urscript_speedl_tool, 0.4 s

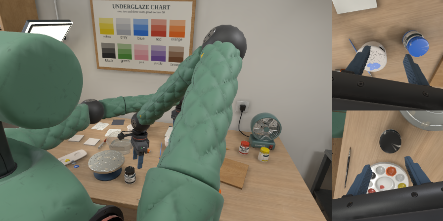R -121 634 828, -10 99 -6, -40 2 92, 66. L 102 633 1140, 0 100 0, 82 0 -58, 66. Base. Camera 1501, 1 40 91, 100 -2 0

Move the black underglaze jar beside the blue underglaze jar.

speedl(in_tool([0.089, 0.023, 0.004, -0.08, -0.23, 0.55]), a=5) # right
rq_move(103) # right
speedl(in_tool([0.001, 0.001, 0.001, 0.00, 0.00, 0.00]), a=5) # left
rq_move(102) # left
set_base([0.000, -0.001, -0.002])
